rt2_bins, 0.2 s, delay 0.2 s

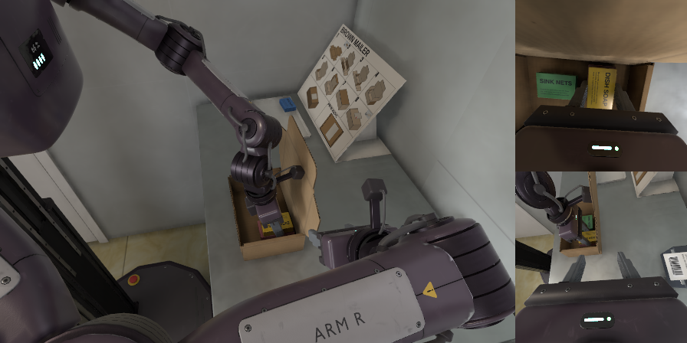R 532 -192 990, -5 71 -70, 100 1 -6, 60. L 467 -44 837, 26 0 -96, 1 -100 0, 47. Base. Camera 353 -466 1456, 12 70 -71, 98 -19 -2

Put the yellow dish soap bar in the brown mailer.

0 128 128 128 128 128 128 116 128 128 129 128 128 128 111 128 128 128
